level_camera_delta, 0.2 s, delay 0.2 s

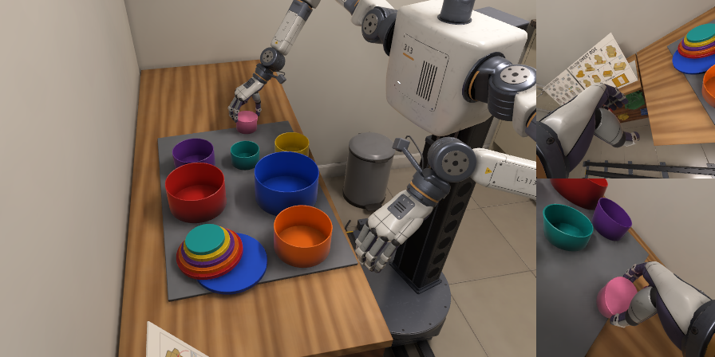R -89 866 1392, -7 100 -4, -88 -8 -47, 78, tips 15 1 125, 24 93 125, 6 94 125, -10 43 56, -22 42 51. L 212 662 569, 0 100 0, 89 0 47, 62, tips 15 -8 124, 21 -85 126, 4 -85 125, -12 -87 121, -27 -88 109. Base. Camera 935, -1 64 77, 100 1 0

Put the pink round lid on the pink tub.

R499506498502500494504t500497500i500503500m500503500r500500500l501499501 L500500500500500500501t500500500i500500500m500500500r500500500l500500500 B500500500
